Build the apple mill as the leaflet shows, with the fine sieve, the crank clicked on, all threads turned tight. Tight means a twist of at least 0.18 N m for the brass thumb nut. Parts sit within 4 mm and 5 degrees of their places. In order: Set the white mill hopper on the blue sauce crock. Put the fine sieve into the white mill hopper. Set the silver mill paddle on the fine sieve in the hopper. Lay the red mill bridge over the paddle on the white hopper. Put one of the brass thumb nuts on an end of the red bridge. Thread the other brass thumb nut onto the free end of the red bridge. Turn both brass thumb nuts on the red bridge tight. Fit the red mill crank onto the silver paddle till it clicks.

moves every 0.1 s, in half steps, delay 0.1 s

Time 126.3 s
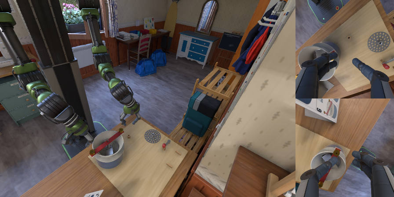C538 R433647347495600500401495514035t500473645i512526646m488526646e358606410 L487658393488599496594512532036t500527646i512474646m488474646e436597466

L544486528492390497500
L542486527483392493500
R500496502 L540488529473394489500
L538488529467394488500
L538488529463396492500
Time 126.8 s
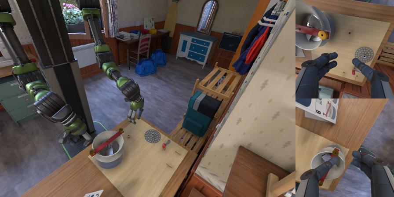C538 R432646347494600500401494514035t500473645i512526646m488526646e358606410 L497656398503597478543519588036t500527646i512474646m488474646e440597468

L540488529462396496500
L540490527463396502500
L542490527464394508500
L542488525467394513500
L542486525472394520500
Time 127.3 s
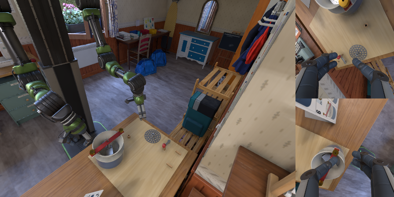C538 R432646347494600500401494514035t500473645i512526646m488526646e358606410 L506654403526590463471543586036t500527646i512474646m488474646e442600475

L542486527476394524500
L544486526475394526500
L544486526479394527500
L545486524484394532500
L543486523490394535500
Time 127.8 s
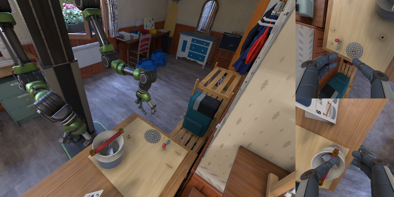C538 R432646347494600500401494514035t500473645i512526646m488526646e358606410 L516651408534590473415542531036t500527646i512474646m488474646e449598477

L543486523496396536500
L545486522504396537500
L545486522510396538500
L543486521512394537500
L543486521513394531500
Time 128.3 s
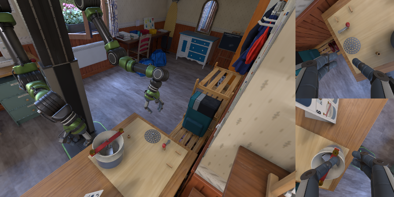C538 R432646347494600500401494514035t500473645i512526646m488526646e358606410 L526649413520598498410517459036t500527646i512474646m488474646e461589474

L543486521512392524500
L543486523508392513500
L542486525503390507500
L542486525500388500500
L544484526500388498500
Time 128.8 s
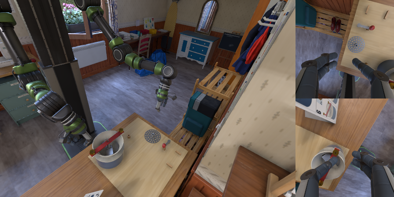C538 R432646347494600500401494514035t500473645i512526646m488526646e358606410 L535647418503599512465513407036t500527646i512474646m488474646e467585476

L544486526500388498500
L542486525500392498500
L541488523500396498500
L535488520500410498500
L526490515500430498500
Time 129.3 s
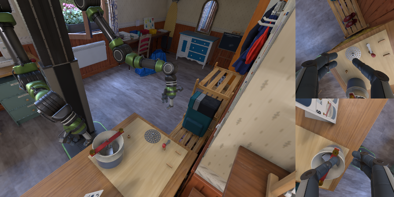C538 R432646347494600500401494514035t500473645i512526646m488526646e358606410 L544644423494599512541514410036t500527646i512474646m488474646e467587478

L517492509498454498500
hold
hold
hold
hold
